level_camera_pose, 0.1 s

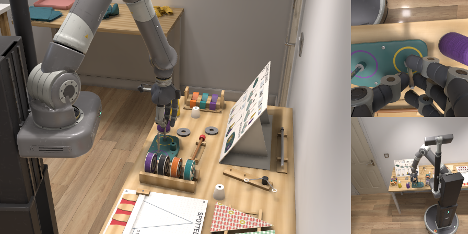R -34 899 1496, 2 100 6, 32 -6 95, 3, tips 0 -12 175, 30 3 175, 0 14 179, -30 4 176. Base. Camera 1010, 1 51 86, 100 -1 0
R492725624502600506532494595003t500500500i500500500m500500500r500500500 B500500500

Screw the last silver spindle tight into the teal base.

R491725624504600504573494568000t500510495m500487496r500501500
